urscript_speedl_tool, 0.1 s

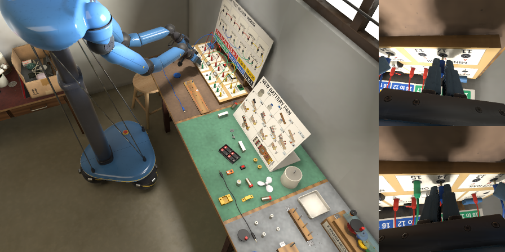R 68 1280 1529, 49 76 42, -64 0 77, 10. L 20 1280 1646, 65 76 5, -7 0 100, 10. Base. Camera 1339, 0 80 61, 100 0 0

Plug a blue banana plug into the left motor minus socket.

speedl(in_tool([0.009, 0.006, 0.000, 0.00, 0.00, 0.00]), a=5) # right
rq_move(254) # right
speedl(in_tool([0.003, -0.001, 0.007, 0.00, 0.00, 0.00]), a=5) # left
rq_move(254) # left
set_base([0.000, 0.000, 0.00])
